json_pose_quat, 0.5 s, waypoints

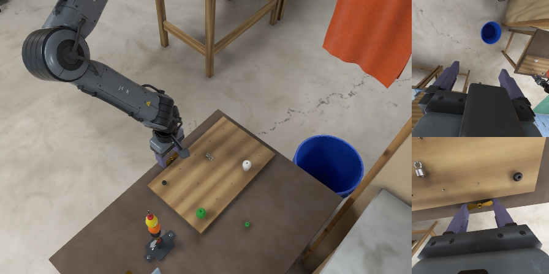R 225 -380 24, 0 0 -100, 2 -100 0, 56. L 541 374 592, 0 0 -100, 0 -100 0, 94. Base. Camera 710 -742 1040, -37 40 -84, 74 68 0
{"right": {"position": [0.225, -0.380, 0.024], "rotation": [0.002, 1.000, 0.008, -0.002], "gripper": 0.056}, "left": {"position": [0.541, 0.374, 0.592], "rotation": [0.000, -1.000, 0.000, 0.000], "gripper": 0.094}, "base": [0.000, 0.000, 0.000]}

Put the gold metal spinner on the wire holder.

{"right": {"position": [0.305, -0.479, 0.177], "rotation": [0.001, 1.000, 0.004, 0.000], "gripper": 0.050}}
